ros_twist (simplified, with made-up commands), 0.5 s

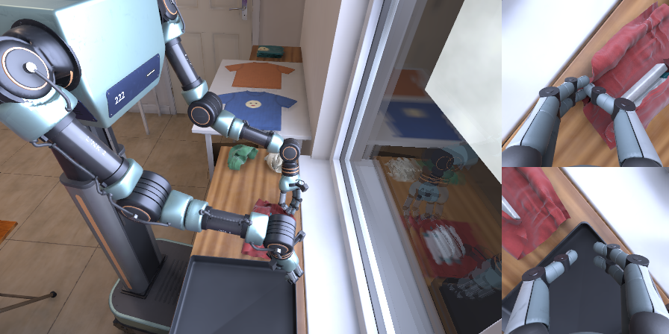R 543 -124 75, 10 19 -98, 85 -52 -1, 23, tips 0 -21 146, 12 20 146, -12 19 146. L 527 144 30, 14 -32 -94, -69 -71 14, 0, tips 0 6 146, 12 -2 147, -12 -5 147. Base. Camera 542 -561 846, -17 73 -66, 97 24 1

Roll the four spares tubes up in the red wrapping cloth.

right_twist: {linear: {x: 0.008, y: -0.022, z: -0.009}, angular: {x: -0.23, y: 0.00, z: -0.05}}
right_gripper: {position: 0.024}
right_thumb: {thumb_x: 0.000, thumb_y: 0.000, thumb_z: 0.000}
right_index: {index_x: 0.000, index_y: 0.000, index_z: 0.000}
right_middle: {middle_x: 0.000, middle_y: 0.000, middle_z: 0.000}
left_twist: {linear: {x: 0.002, y: 0.009, z: 0.002}, angular: {x: -0.30, y: -0.08, z: 0.00}}
left_gripper: {position: 0.000}
left_thumb: {thumb_x: 0.000, thumb_y: 0.000, thumb_z: 0.000}
left_index: {index_x: 0.000, index_y: 0.000, index_z: 0.000}
left_middle: {middle_x: 0.000, middle_y: 0.000, middle_z: 0.000}
cmd_vel: {linear: {x: 0.000, y: 0.000}, angular: {z: 0.000}}
